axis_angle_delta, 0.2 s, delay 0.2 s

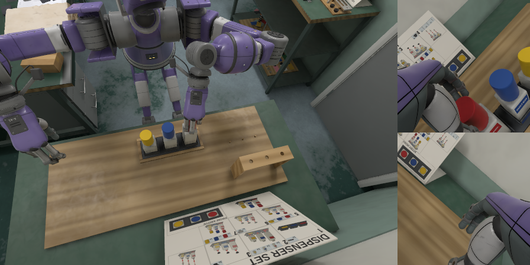R 489 -317 239, 0 1 -100, 98 18 0, 50, tips 15 14 125, 24 79 126, 6 80 126, -10 40 66. L 468 78 188, 0 0 -100, -95 33 0, 50, tips 15 -13 124, 23 -77 125, 6 -77 125, -10 -42 58. Base. Camera 767 -14 766, -39 17 -90, 26 96 7

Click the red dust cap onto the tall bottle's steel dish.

right position: 0.0 0.0 0.0; gripper: 5.0; thumb: 0.0 0.0 0.0; index: 0.0 0.0 0.0; middle: 0.0 0.0 0.0; ring: 0.0 0.0 0.0
left position: 0.0 3.1 4.0; rotation: 0.04 -0.03 1.00 1.0; gripper: 6.0; thumb: 0.0 0.5 0.0; index: 0.1 -0.6 0.0; middle: 0.0 -0.7 0.0; ring: 0.0 0.2 0.7
base: 0.0 0.0 0.0
